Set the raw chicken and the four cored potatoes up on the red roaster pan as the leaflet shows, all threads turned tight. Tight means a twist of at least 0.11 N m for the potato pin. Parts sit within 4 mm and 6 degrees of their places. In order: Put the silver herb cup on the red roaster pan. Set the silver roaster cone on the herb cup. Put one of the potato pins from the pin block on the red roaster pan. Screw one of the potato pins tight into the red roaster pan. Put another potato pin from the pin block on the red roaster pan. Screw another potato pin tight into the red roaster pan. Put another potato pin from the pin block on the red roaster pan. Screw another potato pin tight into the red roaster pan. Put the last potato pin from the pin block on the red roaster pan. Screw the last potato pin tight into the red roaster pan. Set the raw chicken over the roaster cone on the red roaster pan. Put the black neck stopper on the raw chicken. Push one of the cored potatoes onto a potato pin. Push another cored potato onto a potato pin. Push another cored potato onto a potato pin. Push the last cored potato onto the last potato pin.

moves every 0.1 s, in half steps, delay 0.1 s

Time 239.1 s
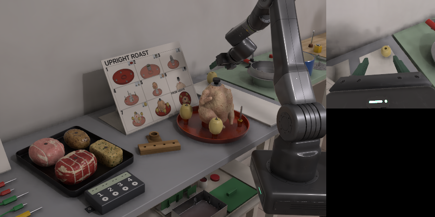C526 R570654691464564568590504543073e597549584

R494534567501486492500
R495524547501490494500
R497510523
hold
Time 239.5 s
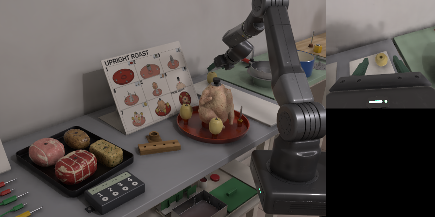C526 R570659702462565566587500550073e596558593

R498498498502500500500
hold
hold
R495520507
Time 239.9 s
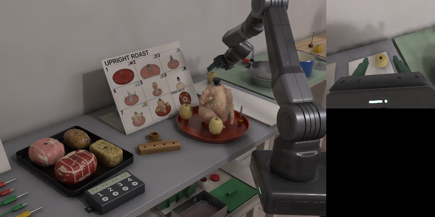C526 R570659702462565566587500550073e596558593

R490540515
R486556520
R486554520
R488548517
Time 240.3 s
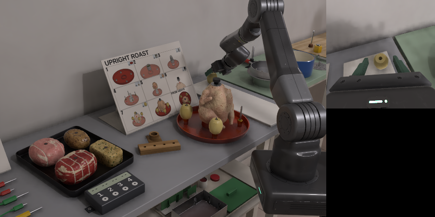C526 R567670706462565566587500550073e594566600

R492538515
R495520507
hold
R500496498
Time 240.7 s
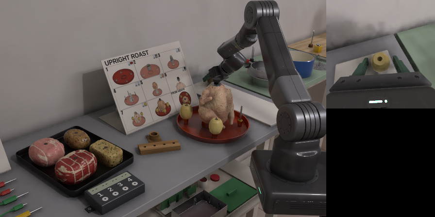C526 R566675708462565566587500550073e593570603

hold
R500500498500500500469
hold
R500498498
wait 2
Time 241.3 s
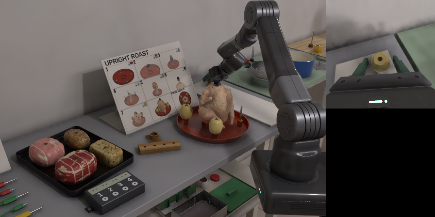C526 R566675708462565566587500550065e593570603

hold
R502494498
R500472496500498500500
R501448490500494500500
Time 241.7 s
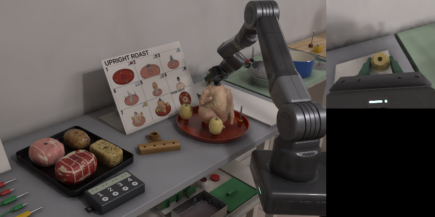C526 R566675708462565566587500550050e593569602

R511442458500484500500
R526452425500476500500
R533464404500472502500
R536476393500472502500
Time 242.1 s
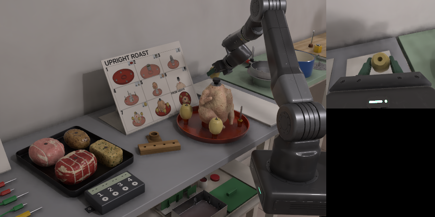C526 R569664698454565561580499561050e601557594

R536482389498472500500
R533482387498472500500
R529484386500472500500
R525484384500474500500
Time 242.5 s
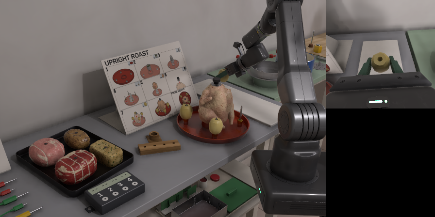C526 R576660674443565551566500575050e609547583

R521484383498472500500
R519482383498472500500
R515482384500472500500
R511484382500472500500
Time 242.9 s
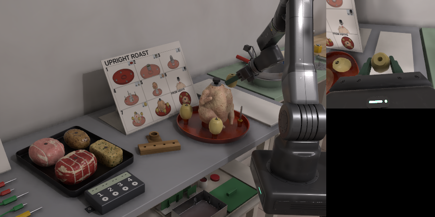C526 R581656650434565539550500586050e614539572

R509484380498474500500
R504484379498474500500
R500484379500472500500
R499484381500472500500
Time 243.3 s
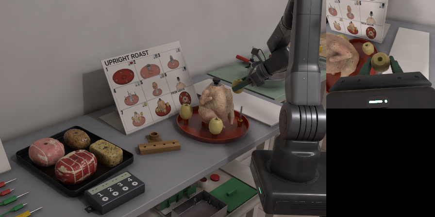C526 R582653625428565525533500594050e616533560

R497484386498474500500
R496486396498476500500
R497498422500480500500
R499510452500484500500
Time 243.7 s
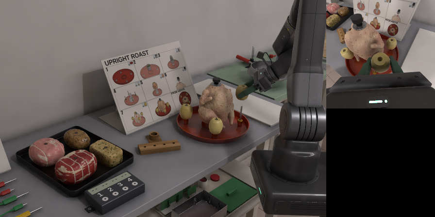C526 R582650603425565512516500599050e616529550

R499512478
R499504492
hold
hold
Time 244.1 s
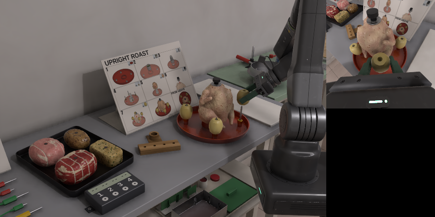C526 R582652598424565508510500599050e616530551

R498506498
R498514496
R498516496
R498516496
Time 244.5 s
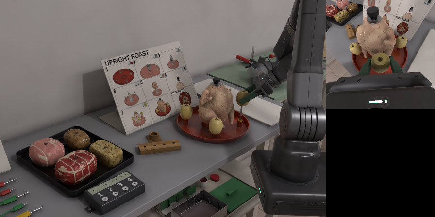C526 R582654598424565508511500599050e616531554

R500524498
R500532498
R500540498
R500544498
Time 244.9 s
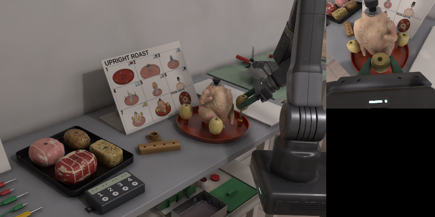C526 R582660598424565508510500599050e617534562

R500542498
R500536498
R498526498
R498518496
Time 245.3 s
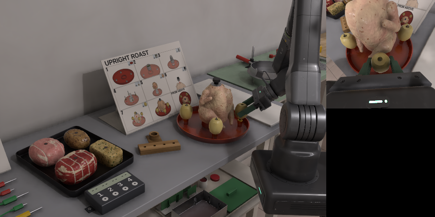C526 R582668598424565508511500599050e618539572

hold
R500502498
hold
hold
R500500498500500500516
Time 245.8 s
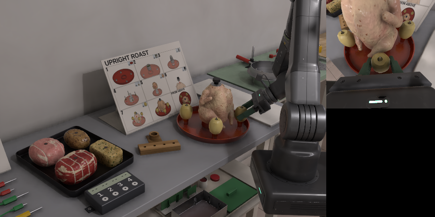C526 R582670598424565508510500599050e619540573

hold
hold
hold
hold
hold
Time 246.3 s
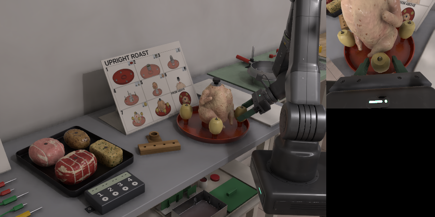C526 R582670598424565508511500599066e619540573

R504488498
R512470499
R520450496
R528432495
R532420494
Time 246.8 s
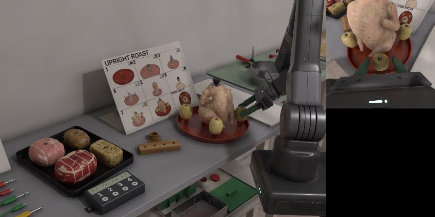C526 R585662598424565508511500599066e619534561

R532414496
R528418495
R526424495
R522434498
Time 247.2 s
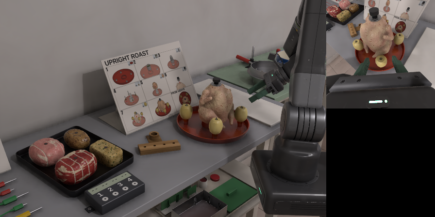C526 R592645597424565508511500599066e619527541

R516450496
R510468497
hold
hold
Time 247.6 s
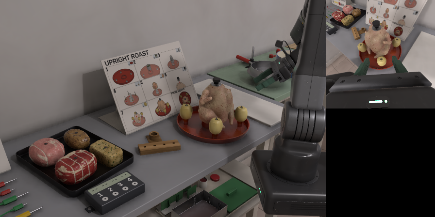C526 R595635597424565508511500599066e618526534

hold
hold
hold
R498500498
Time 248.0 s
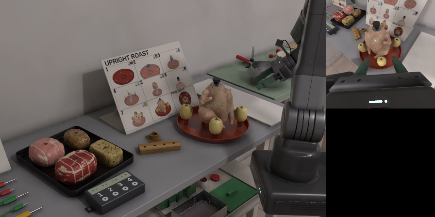C526 R595635597424565508510500599066e618526535

hold
hold
hold
hold
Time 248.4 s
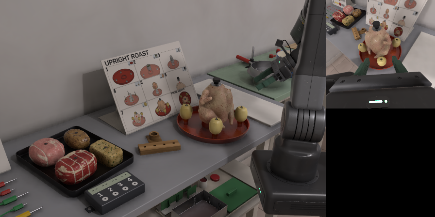C526 R595635597424565508510500599066e618526535

hold
hold
hold
hold
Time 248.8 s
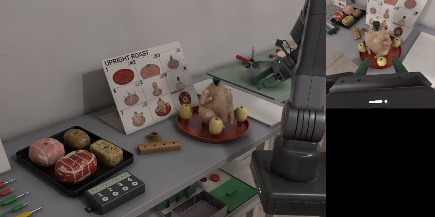C526 R595635597424565508510500599066e618526535

done
